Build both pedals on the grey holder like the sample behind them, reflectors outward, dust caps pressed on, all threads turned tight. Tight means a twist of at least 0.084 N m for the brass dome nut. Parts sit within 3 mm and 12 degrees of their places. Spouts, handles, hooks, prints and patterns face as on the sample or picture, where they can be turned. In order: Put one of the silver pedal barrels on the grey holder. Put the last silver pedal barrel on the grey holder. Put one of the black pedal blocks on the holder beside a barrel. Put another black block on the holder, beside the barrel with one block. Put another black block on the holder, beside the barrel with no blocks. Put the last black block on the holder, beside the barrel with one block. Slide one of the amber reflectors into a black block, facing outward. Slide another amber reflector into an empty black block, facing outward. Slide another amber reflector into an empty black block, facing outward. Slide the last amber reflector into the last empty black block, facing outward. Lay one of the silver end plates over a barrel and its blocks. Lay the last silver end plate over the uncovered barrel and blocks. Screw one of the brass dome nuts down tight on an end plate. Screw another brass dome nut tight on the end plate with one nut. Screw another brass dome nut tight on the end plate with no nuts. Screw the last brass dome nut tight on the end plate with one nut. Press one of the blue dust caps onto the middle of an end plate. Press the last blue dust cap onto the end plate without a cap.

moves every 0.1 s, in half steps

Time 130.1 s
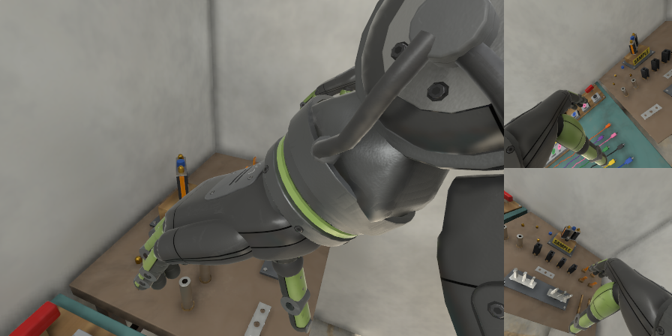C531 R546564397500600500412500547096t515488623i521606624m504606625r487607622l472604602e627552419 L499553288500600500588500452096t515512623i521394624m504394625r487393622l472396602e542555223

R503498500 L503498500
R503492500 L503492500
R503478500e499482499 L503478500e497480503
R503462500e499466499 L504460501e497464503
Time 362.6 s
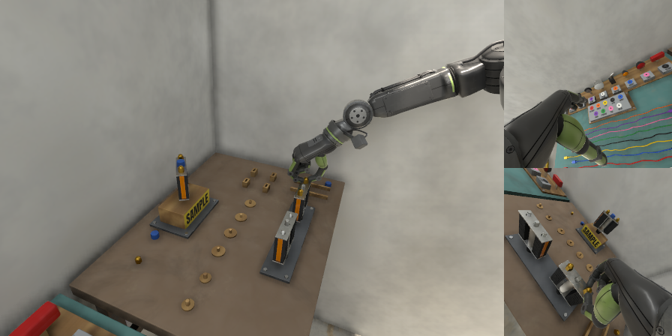C531 R541610410499600499400499502002t515534607i518557608m506545563r490542556l478542551e630527395 L467541207500600500599500484096t515512623i521394624m504394625r487393622l472396602e528543160

Rt500498500i500502500
Rt500496501i500504500
R501498499t500492500i498510500m500500502r500499501l500499501
Rt501491501i498510500m500499506r501497503
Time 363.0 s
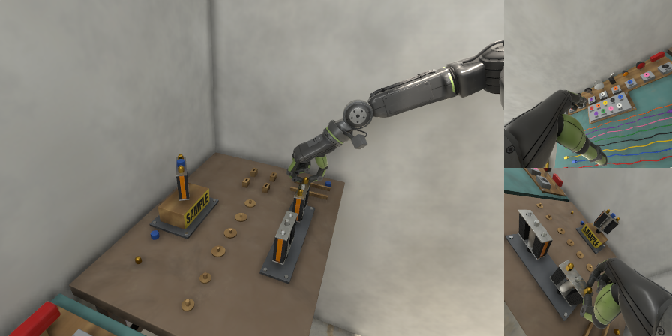C531 R541610410500600499400500502009t515529607i518562608m506545563r490542556l478541551e630527395 L467541208500600500599500484096t515512623i521394624m504394625r487393622l472396602e528543160

Rt502497499i499506499m500500506r500498506l501498505
Rm500500506l501499504
Rm500500505r500500503
Rm500499504r500500502l500500502
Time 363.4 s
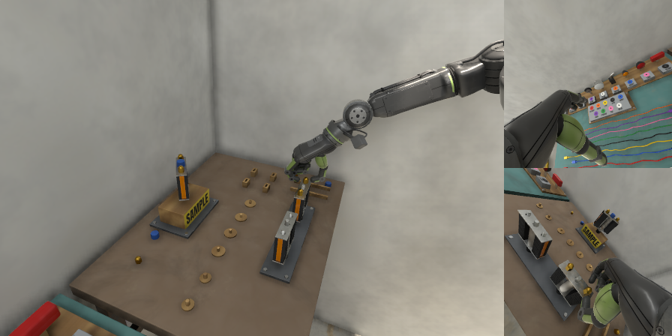C531 R541610410500600499400500502015t516526607i517568607m506544570r490540562l478540555e630527395 L467541207500600500599500484096t515512623i521394624m504394625r487393622l472396602e528543160

Rr500500502
Rt501500500m500500502r500500502l500500502
R501490499r500500502
R501474499r500500502l500500502
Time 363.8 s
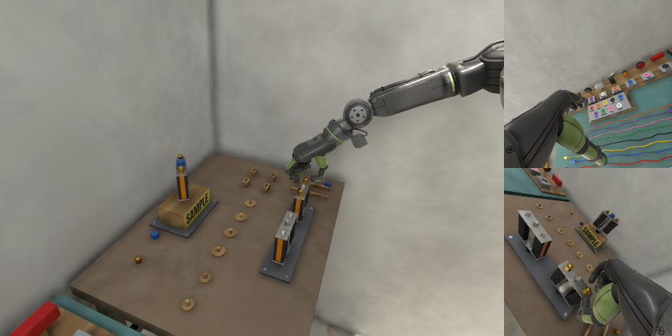C531 R541610410500600499400500502015t517526606i517568607m506543574r490540564l478540558e630527395 L467541207500600500599500484096t515512623i521394624m504394625r487393622l472396602e528543160

R502460507503502500500
R505460532511502500500l501500501
R507472559517504500500
R508490582521504498500
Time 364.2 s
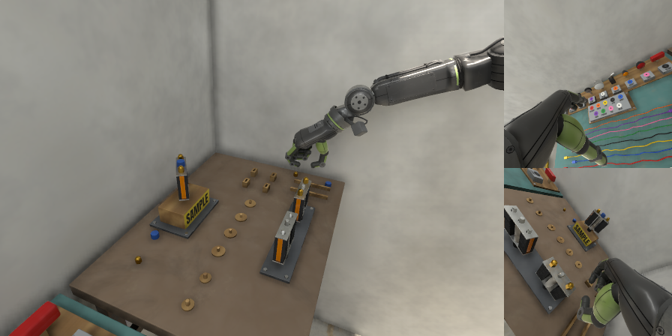C531 R541603417500600506400500504015t517526606i517568607m506544574r490540566l479540559e632525394 L467541207500600500599500484096t515512623i521394624m504394625r487393622l472396602e528543160

R508508596523504497500
R508520599524504498500
R508528596524506498500
R510536592525506496500
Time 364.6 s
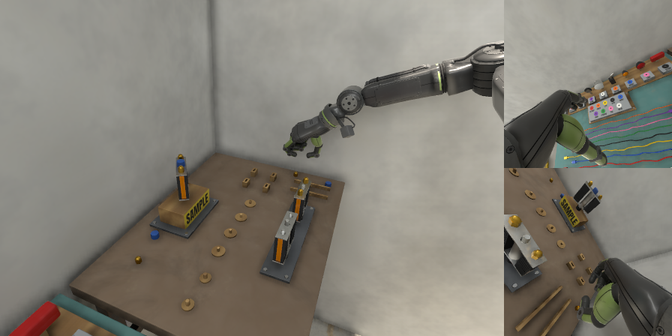C531 R542608441503597525400501508015t517526606i517568607m506544574r490540566l479540559e628529397 L467541208500600500599500484096t515512623i521394624m504394625r487393622l472396602e528543160

R509546586527504498500
R508556579527504498500
R507564568524504498500
R507568548521504498500
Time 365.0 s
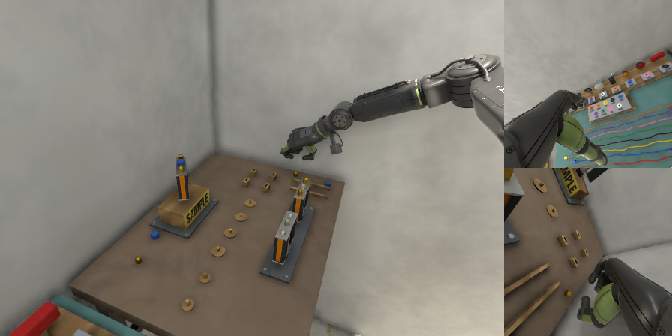C531 R543621458505591541401501512015t517526606i517568607m506544574r490540566l479540559e620536400 L467541208500600500599500484096t515512623i521394624m504394625r487393622l472396602e528543160

R504562528517504500500
R502550510
R501532501503500500500
R501514499
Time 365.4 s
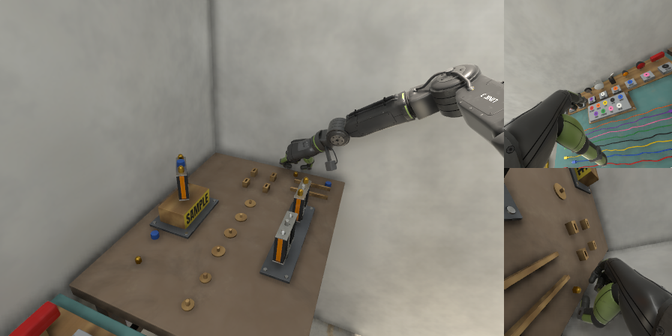C531 R544630461506589546401500513015t517526606i517568607m506544574r490540566l479540559e615542401 L467541208500600500599500484096t515512623i521394624m504394625r487393622l472396602e528543160

hold
R503496497
hold
hold
hold
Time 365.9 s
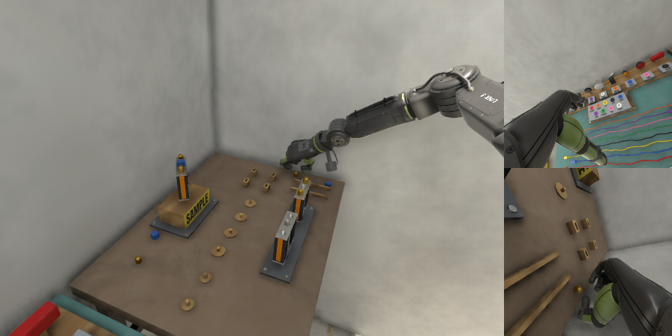C531 R544631461506589546401500513015t517526606i517568607m506544574r490540566l479540559e614542401 L467541207500600500599500484096t515512623i521394624m504394625r487393622l472396602e528543160

R500512497
R500526497
R501528499501498501500
R503520500
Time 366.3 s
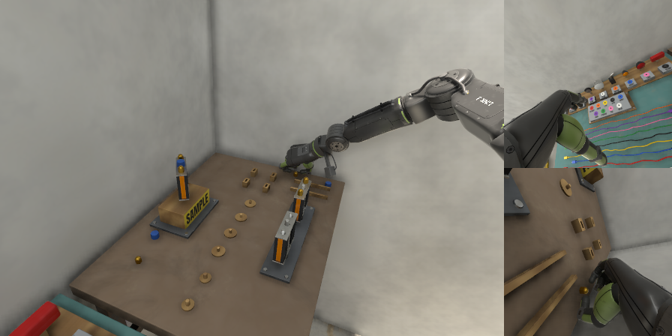C531 R544635461506589546401500512015t517526606i517568607m506544574r490540566l479540559e613545401 L467541208500600500599500484096t515512623i521394624m504394625r487393622l472396602e528543160

R503512497500500500500
hold
R501496499
hold
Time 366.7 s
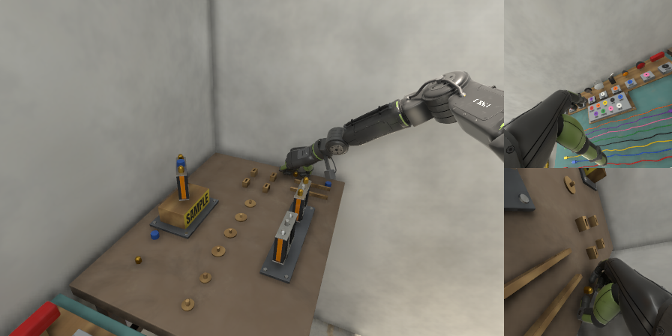C531 R544637461506589546401500512015t517526606i517568607m506544574r490540566l479540559e612546401 L467540208500600500599500484096t515512623i521394624m504394625r487393622l472396602e528543160

hold
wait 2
Rt500505500i500496501
hold
Ri501495500
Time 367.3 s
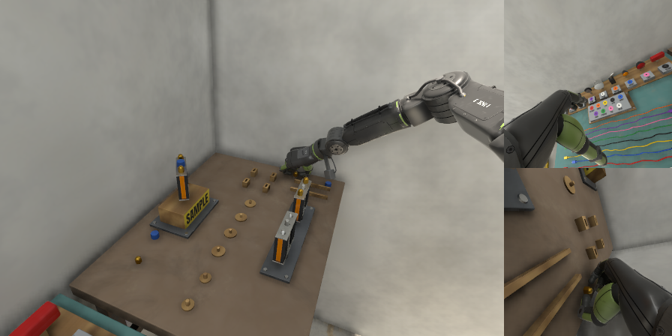C531 R544637461506589546401500512011t517528606i517566608m506544574r490540566l479540559e612546401 L467541208500600500599500484096t515512623i521394624m504394625r487393622l472396602e528543160

Ri501494500
Rt500501500
Rt500502500i500495500
Rt500503500i500495500
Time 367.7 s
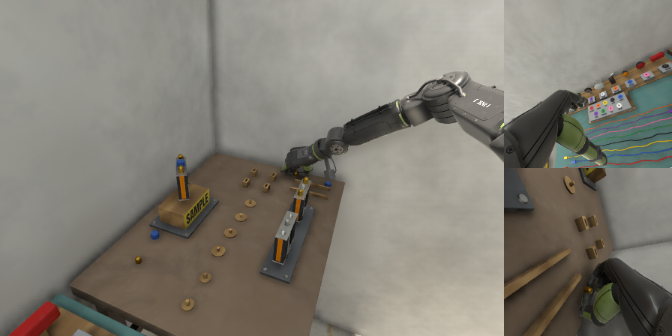C531 R544637461506589546401500512005t517532607i518560608m506544574r490540566l479540559e612546401 L467541208500600500599500484096t515512623i521394624m504394625r487393622l472396602e528543160

Rt500503500i501494500
Rt500500499i500498498
Rt501503497i501496496m500500497r500501498l500500499
R501496499i501497497r500500497l500500497
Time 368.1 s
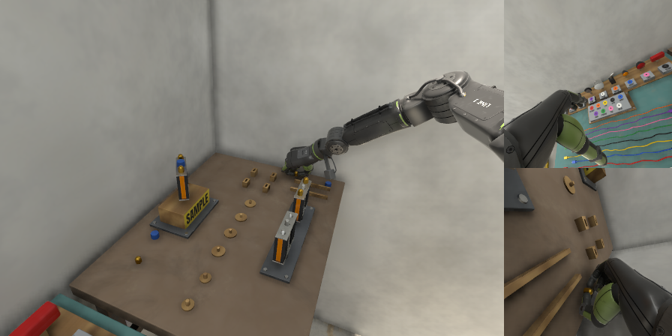C531 R544637461506589546401500512003t517532607i518557608m506544574r490540566l479540559e612546401 L467541207500600500599500484096t515512623i521394624m504394625r487393622l472396602e528543160

R500484497500498500500t501505498i501496498m500500497r500500497
R501470496500496500500t500504498m500500497r500500497l501500498
R501452490500492500500m500500497r500500497l501501498
R499438480500486500500m500500497l500501498
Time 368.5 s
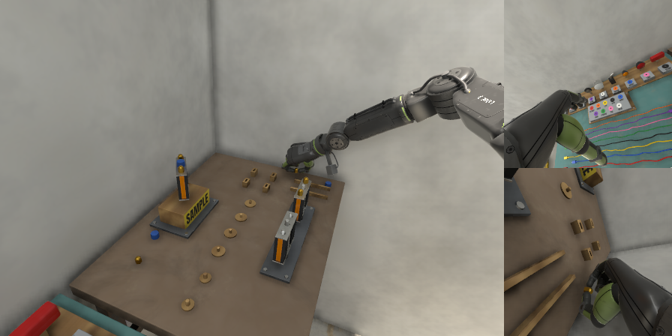C531 R544632460504589546400500509002t518533606i519558608m506544569r490540561l479540556e614543401 L467541208500600500599500484096t515512623i521394624m504394625r487393622l472396602e528543160

R495428465500482500500m500500497r500500497l500500498
R490424447500480500500m500500497l500500498
R487428430500478500500i501494497m500500497r500501498l500501498
R485436420499478501500t500505498i501493497m500500497r500501498l500501498
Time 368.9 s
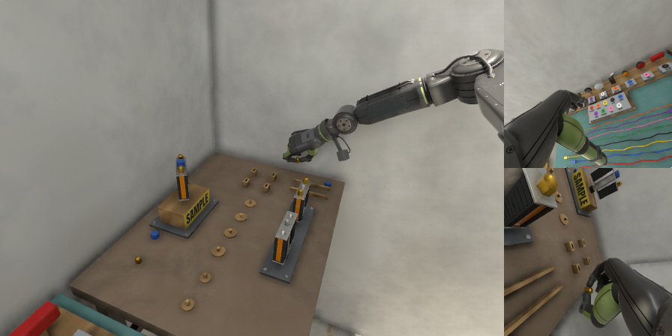C531 R541616450497588547400500494002t518533606i519558608m506544566r490540558l479541553e622533399 L467540207500600500599500484096t515512623i521394624m504394625r487393622l472396602e528543160

R482446414499478501500t500506497i501492496m500501498
R481454410500476500500m500501498r500501499
R482462406500476500500t501508496i502491495
R482466406500478500500t501509495i502490494r500501499e518484490
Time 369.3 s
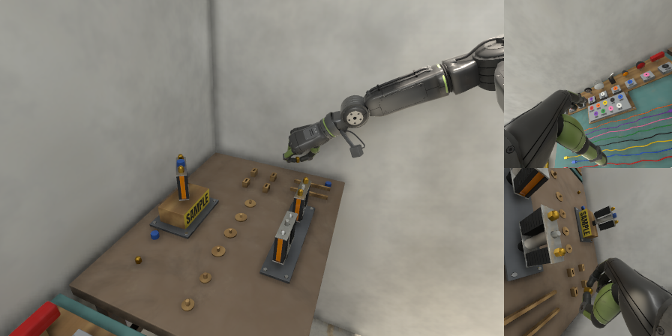C531 R537606432489588546403500477003t518533607i518558608m506545563r490541557l478541552e628525396 L467541208500600500599500484096t515512623i521394624m504394625r487393622l472396602e528543160

R480470404500478500500r499501499l500501499
R480474402497476500500t501507496i502491495r499501499
R480480402497476500500i502492496
R480484402500478500500t500503498i500495498r500501499
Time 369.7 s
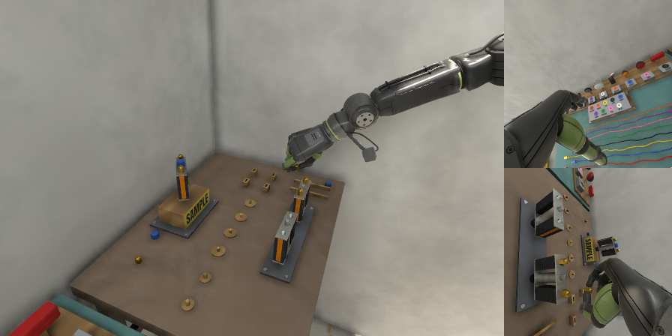C531 R534601413482588543407500463003t518533607i519558608m506545563r490542556l478542551e630523394 L467541207500600500599500484096t515512623i521394624m504394625r487393622l472396602e528543160

R480488402500478500500r500501500
R479492400500478500500i500495497
R479498403500478500500m500500501l501499501
R482502409499478501500
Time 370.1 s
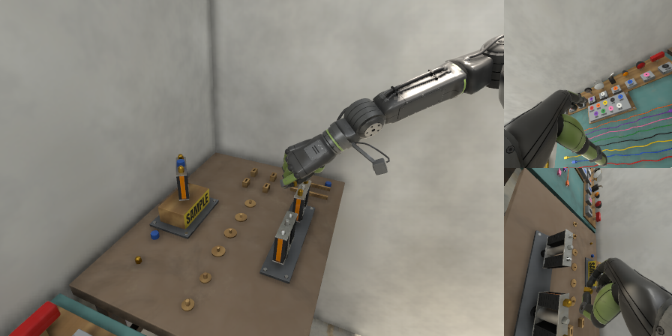C531 R529600390475588540416500446003t518533607i518558608m506545563r490543556l478542551e628526396 L467541207500600500599500484096t515512623i521394624m504394625r487393622l472396602e528543160

R485510423499482501500
R487516438500488500500
R493520461
R499522480499498499500
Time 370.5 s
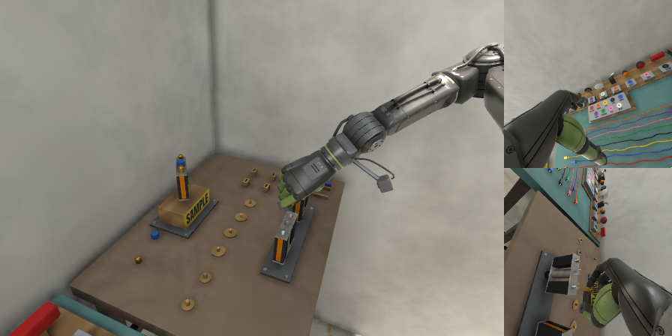C531 R525603376471588538421500439003t518533607i518558608m506545564r490543556l478541551e624531398 L467541207500600500599500484096t515512623i521394624m504394625r487393622l472396602e528543160

R501514493
hold
R503498500
hold
hold
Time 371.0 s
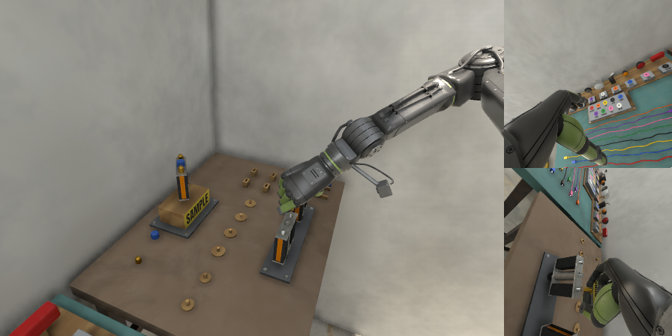C531 R526605376471588537421500438003t518533607i518558608m506545564r490543556l478541551e623532399 L467541207500600500599500484096t515512623i521394624m504394625r487393622l472396602e528543160

hold
hold
R501498501
hold
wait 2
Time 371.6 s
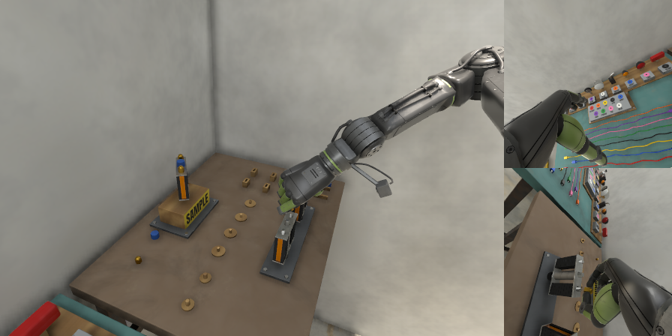C531 R525605376471588537421500438003t518533607i518558608m506545564r490543556l478541551e623532399 L467541207500600500599500484096t515512623i521394624m504394625r487393622l472396602e528543160

R503500500503500503500
R504504498507500504500
R504506496507500504500
R503508497
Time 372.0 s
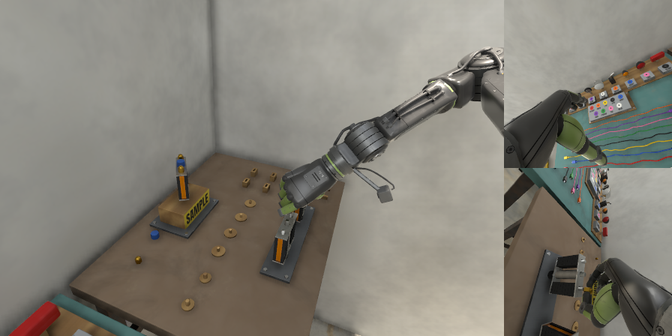C531 R526606376469586540421501438003t518533607i518558608m506545564r490543556l478541551e623533399 L467541207500600500599500484096t515512623i521394624m504394625r487393622l472396602e528543160

R501510499
R501510499
R501510499
R503506500
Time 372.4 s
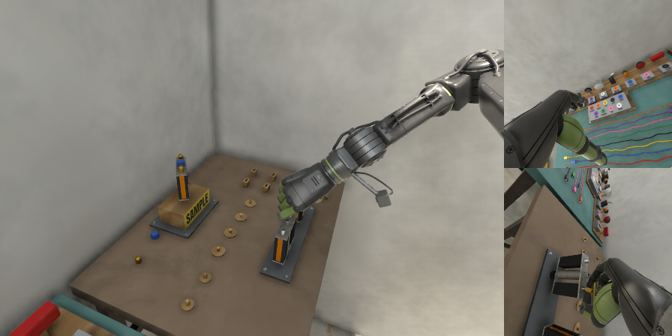C531 R526608376469586540421500438003t517533607i518557607m506545564r490543556l478541551e622534399 L467541207500600500599500484096t515512623i521394624m504394625r487393622l472396602e528543160

R503504500t501505497i501495498
R503496500t501506497i501494498m500500499
Rl500500499
Ri501494497
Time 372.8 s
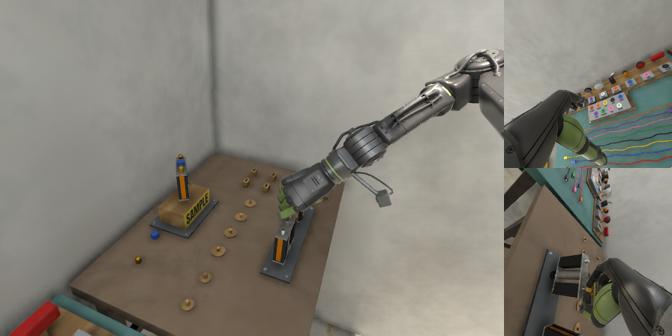C531 R526608376469586540421500438003t517533607i518557608m506545563r490543556l478541551e622534399 L467541207500600500599500484096t515512623i521394624m504394625r487393622l472396602e528543160

hold
hold
hold
R501498499501516499500t501504498i501496498
R501498499501532499500l500500501
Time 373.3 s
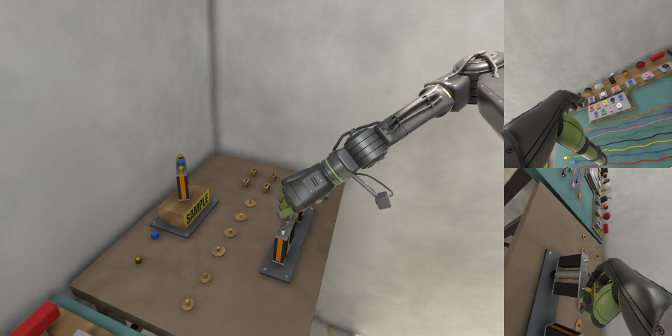C531 R526608376473586543417501445003t518533607i518558608m506545563r490543556l478541551e622535399 L467541207500600500599500484096t515512623i521394624m504394625r487393622l472396602e528543160

R501498499500538500500i501495498
R501498499500536503500m500500501
R501498499501536501500t500505497i501495497
R501498499500538500500t500504497
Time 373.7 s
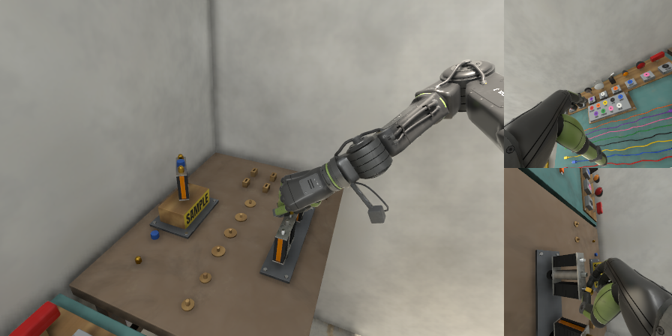C531 R526608376485586549405501470003t518533607i519558608m506545564r490543556l478541551e617539401 L467541207500600500599500484096t515512623i521394624m504394625r487393622l472396602e528543160

R503498500500538500500i501496498
R504498498501536501500
R503498497501536501500i501494497
R503498497500536500500t501505497i501493496m500500499l501500500
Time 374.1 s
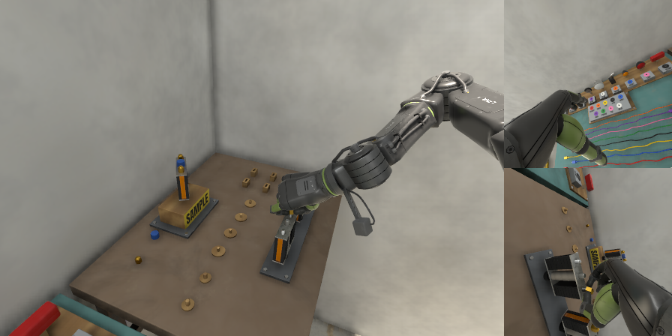C531 R527608376499586551400500497002t517534606i519558609m506545564r490543556l478541551e610546402 L467541207500600500599500484096t515512623i521394624m504394625r487393622l472396602e528543160

R503498497500522500500t501506497i501492496
Ri501491495
Ri502492496
Rt500503498i501495497
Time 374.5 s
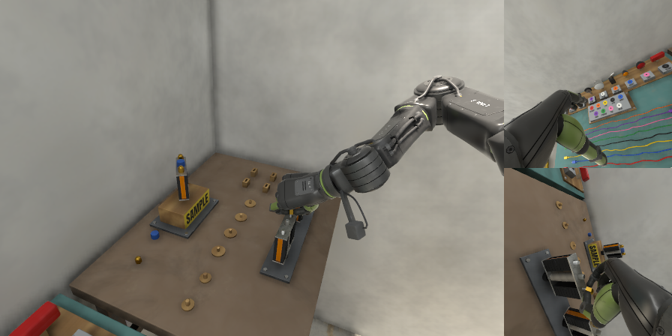C531 R527608377502586551400500504002t518534606i519558609m506545563r490543556l478542551e606548402 L467541207500600500599500484096t515512623i521394624m504394625r487393622l472396602e528543160

Ri501496498
Rt500501499i500498499
Rt500499500i499501500
Rt500496502i499503500
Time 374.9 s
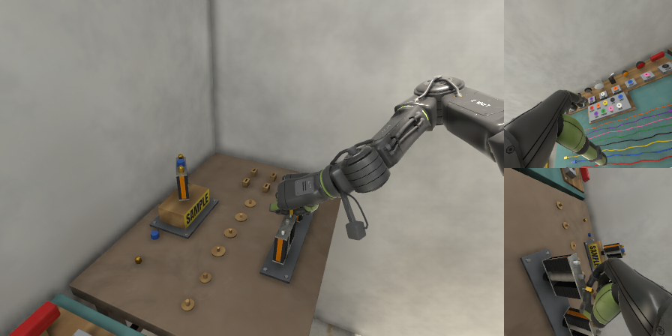C531 R527608376502586551400500503003t517533606i518559609m506545563r490543556l478542551e606548402 L467541207500600500599500484096t515512623i521394624m504394625r487393622l472396602e529543160

Rt500494502i499505500
Rt500497500i499506499m500499505r500498503l500499501
Ri500504499m500498507r500499503l501498505
Rm500499508r500498506l500499504
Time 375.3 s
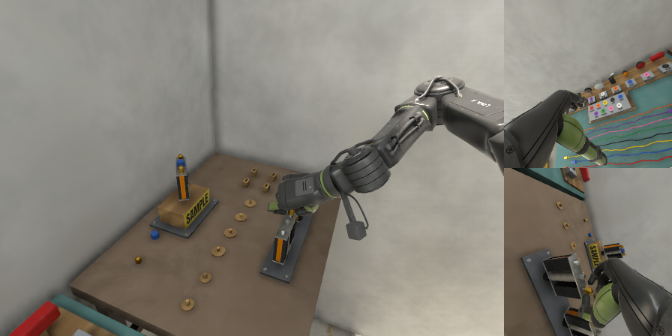C531 R527608376502586551400500503009t517529607i518565608m506543568r490542559l478540554e606548402 L467541207500600500599500484096t515512623i521394624m504394625r487393622l472396602e528543160

R501498501497500500500m500500506r500499503l500499503
R501498501486500500500m500501504r500500502l500500502
R500498503472500501500i500499500r500500502
R500498503465502502500l501500502
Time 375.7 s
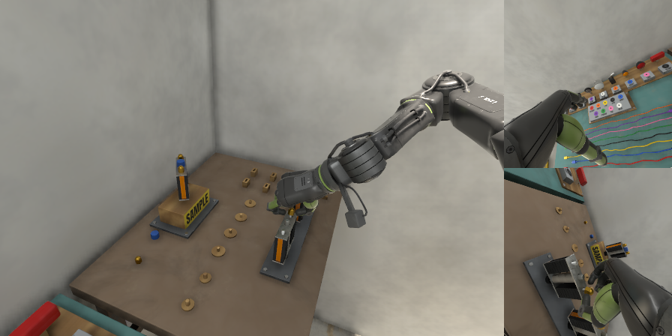C531 R527609376502591542400501503010t517529606i518565608m506544573r490541562l478540557e610545402 L467541207500600500599500484096t515512623i521394624m504394625r487393622l472396602e528543160

R501498501463500504500m500500501r500500502
R503498503463500504500r500500502l500500502
R502498504465500502500l500500502
R500500503465500502500
